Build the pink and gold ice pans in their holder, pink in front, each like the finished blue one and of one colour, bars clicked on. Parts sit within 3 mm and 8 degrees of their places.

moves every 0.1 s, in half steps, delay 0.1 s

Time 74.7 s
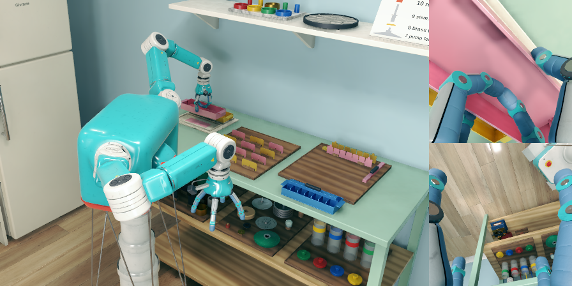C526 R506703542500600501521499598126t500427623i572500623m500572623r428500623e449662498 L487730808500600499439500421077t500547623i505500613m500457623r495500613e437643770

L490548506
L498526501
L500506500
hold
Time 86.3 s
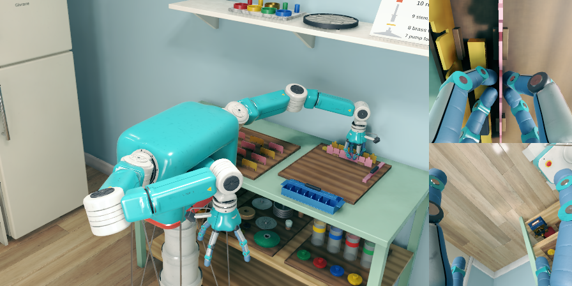C526 R509702503501600500556499583126t500427623i572500623m500572623r428500623e440662482 L657745716500600500510500400009t500510624i513500623m500487623r487500623e586680718

Li494500500m500505500r506500500
Lt500500499i499500499m500501499r506500499
Lm500500499r506500500
Lt500492496i490500495m500509496r508500496
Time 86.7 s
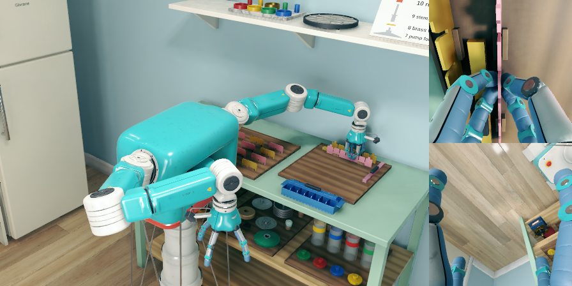C526 R509702503501600500556499583126t500427623i572500623m500572623r428500623e440662482 L657745715500600500510500400006t500508624i511500624m500489624r491500624e586680718

L498496501t500483491i478500487m500521488r518500487
L498490501t500477485i469500478m500530479r528500477
L498474501t500476483i469500476m500530477r530500474
L500456500r529500475
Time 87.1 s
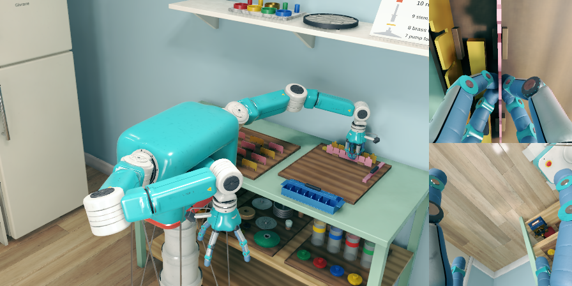C526 R509702503500600500556499583126t500427623i572500623m500572623r428500623e440662482 L657744716500600500510500400000t500506623i507500623m500493623r493500623e585679718

L500436500m500528478
L498422501r529500476
L498416501
L500418500
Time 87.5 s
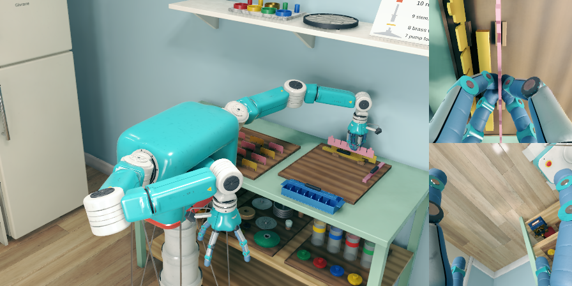C526 R509702503500600500556499583126t500427623i572500623m500572623r428500623e440662482 L657730716500600500510500400000t500506623i507500623m500493623r493500623e585673719

L500434500
L500452500
L498474501
hold
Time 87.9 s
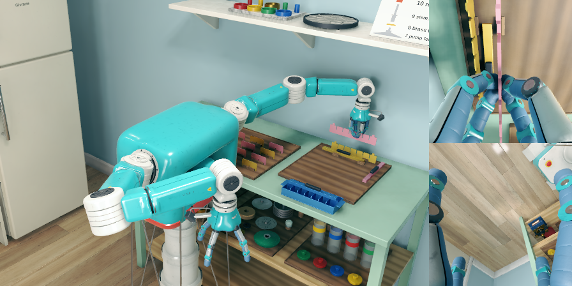C526 R509702503501600500556499583126t500427623i572500623m500572623r428500623e440662482 L657718715500600500510500400000t500506623i507500623m500493623r493500623e585670717

hold
Li471501477r529501475
B499500501
B493500508
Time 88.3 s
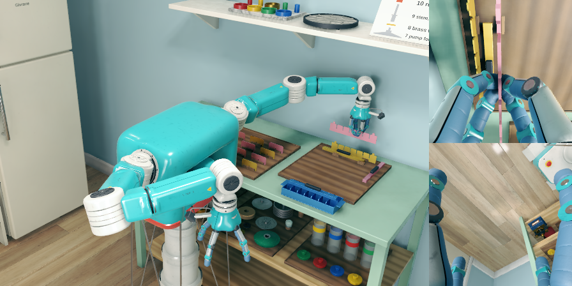C526 R509702503500600500556499583126t500427623i572500623m500572623r428500623e440662482 L657717716500600500510500400000t500506623i507500623m500493623r493500623e585670717

B480500523
L493494509 B467499539
R492492507 B457500551
Li471501477r529501475 B449501561
